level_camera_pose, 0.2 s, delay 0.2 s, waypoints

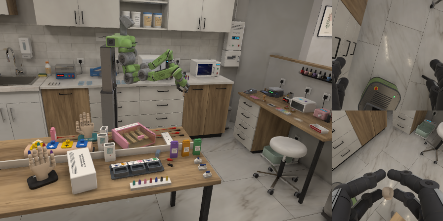R 179 529 1774, 37 72 58, 84 1 -54, 1, tips 19 -10 144, 18 8 144, -18 15 146, -18 -15 146. L 114 576 2436, 26 96 3, 49 -10 -87, 126, tips 18 74 147, 18 -74 147, -18 -74 147, -18 74 147. Base. Camera 836, 2 38 93, 100 -5 0
R545632693537572558584501446001t500500500i500500500m500500500r500500500 L529644859526596503549490413126t500500500i500500500m500500500r500500500 B500500500

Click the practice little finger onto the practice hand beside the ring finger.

R545632693537572558584500446001m500491497r500509497 L528644859526597503549490413126 B454483434
